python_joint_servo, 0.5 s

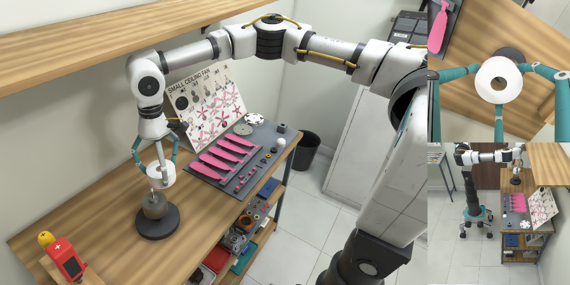R joints 95 6 -101 67 -81 82 152, 556 111 994, -1 0 -100, 3 100 0, 77, tips 0 -45 199, 38 22 199, -39 23 199. Torso joints 416. Base. Camera 95 470 1544, 47 -63 -61, -80 -60 0
arm.servo_j([1.664, 0.106, -1.763, 1.178, -1.422, 1.434, 2.654])
arm.gripper.move(0.077)
arm.move_thumb(0.000, -0.045, 0.199)
arm.move_index(0.038, 0.022, 0.199)
arm.move_middle(-0.039, 0.023, 0.199)
torso.move(0.416)
base.move(0.000, 0.000, 0.000)

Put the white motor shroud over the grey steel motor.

arm.servo_j([1.581, -0.008, -1.793, 1.044, -1.459, 1.371, 2.642])
arm.gripper.move(0.062)
arm.move_thumb(0.000, -0.031, 0.198)
arm.move_index(0.020, 0.012, 0.196)
arm.move_middle(-0.021, 0.011, 0.196)
